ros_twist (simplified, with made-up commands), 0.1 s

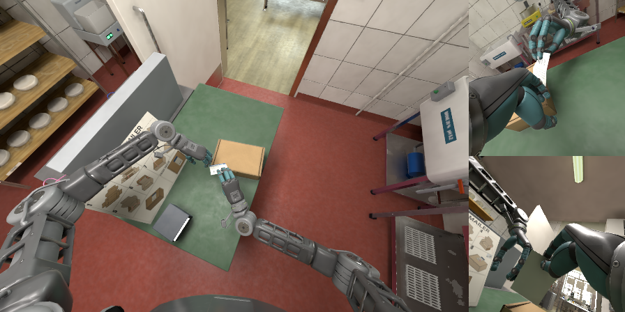R 414 80 1046, 82 49 -31, 29 11 95, 0, tips 16 42 122, 20 51 125, 2 49 125, -11 46 120. L 464 182 998, -9 0 -100, 9 100 0, 40, tips 15 -19 124, 21 -74 125, 4 -74 125, -13 -75 122. Base. Head 5 66. Camera 219 5 1663, 41 3 -91, 8 -100 0

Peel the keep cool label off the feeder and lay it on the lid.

right_twist: {linear: {x: 0.186, y: -0.137, z: 0.006}, angular: {x: -0.01, y: 0.09, z: -0.84}}
right_gripper: {position: 0.000}
right_thumb: {thumb_x: 0.000, thumb_y: 0.000, thumb_z: 0.000}
right_index: {index_x: 0.000, index_y: 0.000, index_z: 0.000}
right_middle: {middle_x: 0.000, middle_y: 0.000, middle_z: 0.000}
right_ring: {ring_x: 0.000, ring_y: 0.000, ring_z: 0.000}
left_twist: {linear: {x: 0.181, y: -0.142, z: 0.026}, angular: {x: -0.11, y: -0.11, z: 0.18}}
left_gripper: {position: 0.040}
left_thumb: {thumb_x: 0.000, thumb_y: 0.000, thumb_z: 0.000}
left_index: {index_x: 0.000, index_y: 0.000, index_z: 0.000}
left_middle: {middle_x: 0.000, middle_y: 0.000, middle_z: 0.000}
left_ring: {ring_x: 0.000, ring_y: 0.000, ring_z: 0.000}
cmd_vel: {linear: {x: 0.000, y: 0.000}, angular: {z: 0.00}}
head: {pan: 0.00, tilt: 0.00}
